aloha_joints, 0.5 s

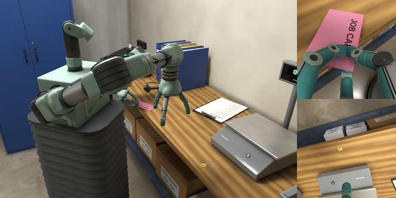R joints 121 12 -100 91 -93 104 133, 452 2 273, 0 0 -100, 0 100 0, 142, tips 0 -82 147, 71 41 147, -71 41 147. L joints 113 79 114 134 49 130 45, 98 485 26, 81 14 -57, 43 -81 41, 2, tips 0 7 146, 7 -2 146, -11 -6 146. Torso joints 407. Camera 667 -812 737, -31 85 -43, 94 34 -1
[1.973, 1.387, 1.990, 2.332, 0.848, 2.271, 0.791, 0.02, 0.000, 0.007, 0.146, 0.007, -0.002, 0.146, -0.011, -0.006, 0.146, 2.109, 0.210, -1.753, 1.594, -1.618, 1.823, 2.316, 1.00, 0.000, -0.082, 0.147, 0.071, 0.041, 0.147, -0.071, 0.041, 0.147, 0.407]

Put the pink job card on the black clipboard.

[2.010, 1.072, 1.786, 2.441, 0.646, 2.495, 0.790, 0.00, 0.000, 0.000, 0.142, -0.005, 0.003, 0.139, 0.001, 0.000, 0.140, 2.109, 0.210, -1.754, 1.593, -1.618, 1.823, 2.315, 1.00, 0.000, -0.082, 0.147, 0.071, 0.041, 0.147, -0.071, 0.041, 0.147, 0.407]
